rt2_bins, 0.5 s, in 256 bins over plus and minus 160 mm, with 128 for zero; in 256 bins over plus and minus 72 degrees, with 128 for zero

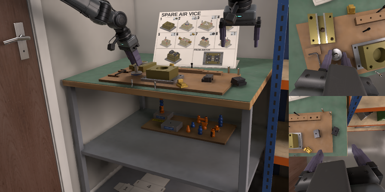R 196 -319 183, 38 6 -92, 15 -99 0, 94. L 273 150 73, 37 -15 -92, -38 -92 0, 33. Base. Camera -798 -549 341, 80 50 -32, 51 -86 -6

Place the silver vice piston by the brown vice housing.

0 128 128 128 128 128 128 0 128 128 115 128 128 128 167 128 128 128
